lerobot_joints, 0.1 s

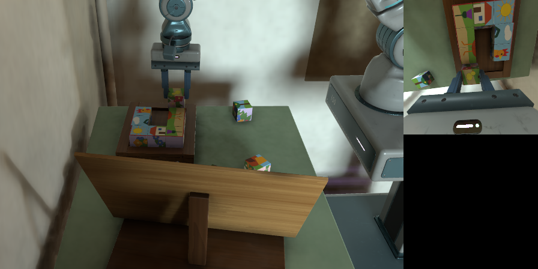R joints 3 36 4 96 -2 48 -84, 599 -3 89, 0 1 -100, 100 -9 0, 39. Torso joints 399. Camera 614 897 612, -7 -81 -58, -100 7 3
{"j1.pos": 3.2, "j2.pos": 35.7, "j3.pos": 3.6, "j4.pos": 96.0, "j5.pos": -1.9, "j6.pos": 48.5, "j7.pos": -84.0, "grip.pos": 35, "t1.pos": 399.5}

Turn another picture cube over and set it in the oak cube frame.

{"j1.pos": 2.9, "j2.pos": 36.6, "j3.pos": 3.6, "j4.pos": 96.5, "j5.pos": -2.1, "j6.pos": 47.0, "j7.pos": -83.6, "grip.pos": 26, "t1.pos": 399.5}
